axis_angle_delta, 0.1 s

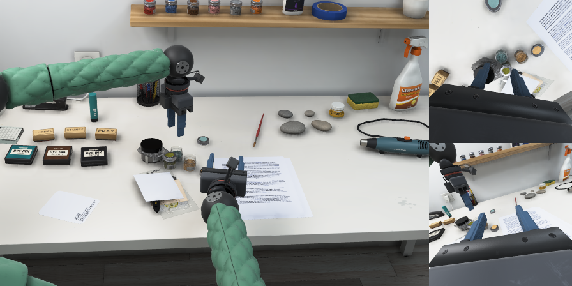R 968 -87 889, 83 56 0, 56 -83 0, 64. L 1035 147 862, 0 1 -100, -34 -94 0, 47. Camera -75 -838 1754, 67 51 -54, 63 -78 5

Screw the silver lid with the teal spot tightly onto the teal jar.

right position: 0.0 0.0 0.0
left position: 0.0 0.0 -0.7
